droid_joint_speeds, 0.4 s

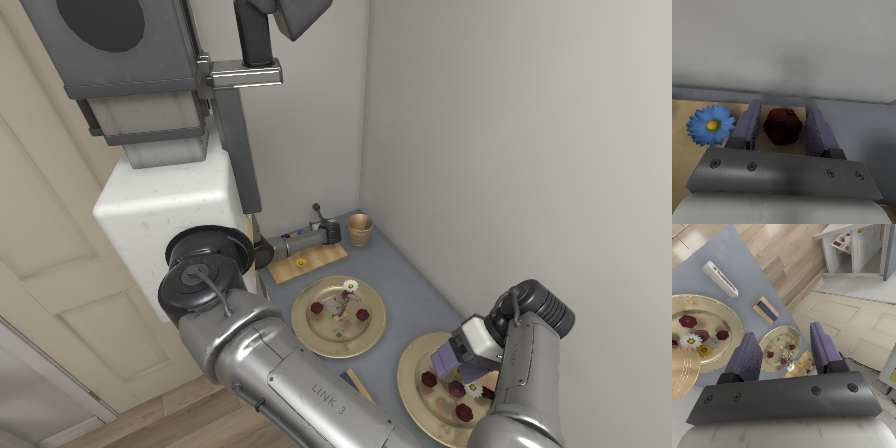R joints 94 58 -103 103 -65 105 -38, 413 -332 409, -58 2 -82, -81 11 58, 60. L joints -1 -2 24 79 115 72 94, 321 514 44, -15 87 -47, 98 17 0, 53. Torso joints 670. Base. Camera 151 -542 975, 17 73 -66, 97 -23 0

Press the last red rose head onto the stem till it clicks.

[0.00, 0.00, 0.00, 0.00, 0.00, 0.00, 0.00, 0.36, 0.00, 0.00, 0.00, 0.00, 0.00, 0.00, 0.00, 0.61, 0.000, 0.000, 0.000, 0.000]
